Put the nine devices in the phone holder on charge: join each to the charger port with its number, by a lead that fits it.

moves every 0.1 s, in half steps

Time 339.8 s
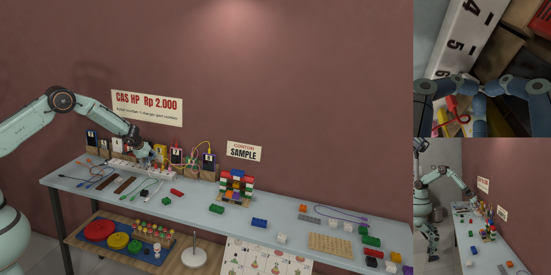C524 R425691613521582553530443577008t500487633i510506633m489503632e354586542

R503502493t500504498i495497497m506501497
R503502488t500501500i500500501m501503500
R502502486m498503502
R501502484i502502502m498503503
R502502486m499501502
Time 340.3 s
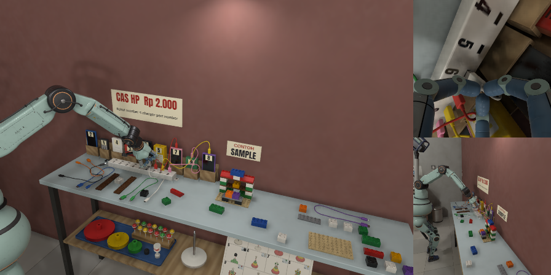C524 R425691610521582553530443577007t500489632i510506633m490507633e354586541

R501504492i501500500
R500508497m500499499
R500512500
R500514500
R500516500i500499500m499498500
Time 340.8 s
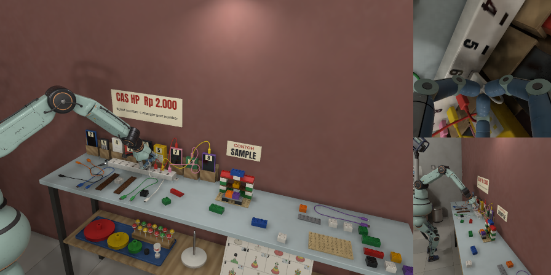C524 R425693609521582553530443577007t500489632i510507632m491507632e355586541

R500520500
R501522502m499498501
R501522502i500498501
R502518503m498498502
R505518504
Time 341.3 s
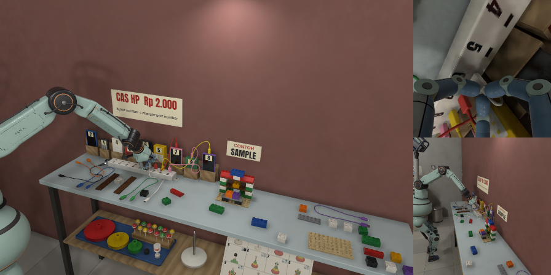C524 R426694609521582553529443577007t500489632i509507631m491507631e356587541

R504518505m498497503
R500518503i501497502
Ri501497503m497497504
hold
Ri501497503m497497504
Ri502497503m496497504
R500518503t500493500i508500503m490501504
